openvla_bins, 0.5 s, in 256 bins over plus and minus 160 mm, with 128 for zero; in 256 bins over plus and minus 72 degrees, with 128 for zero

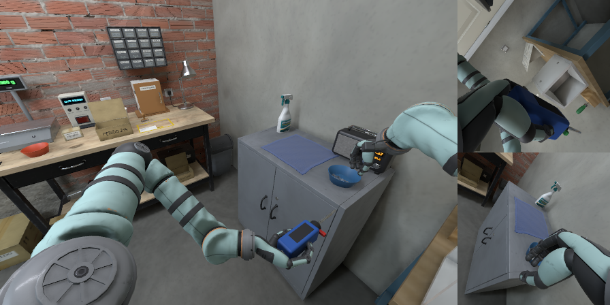R 371 46 511, 3 85 52, 13 -52 84, 17, tips 13 24 105, 20 54 106, 5 55 105. L 173 214 435, 86 -30 42, -52 -43 74, 37, tips 16 -12 104, 18 -61 105, 4 -61 105. Base. Head 38 29. Camera 592, -3 -85 -53

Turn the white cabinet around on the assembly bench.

128 129 127 128 128 128 56 128 128 128 128 128 128 128 128 128 129 128 127 128 128 128 69 128 128 128 128 128 128 128 128 128 128 128 128 128 128
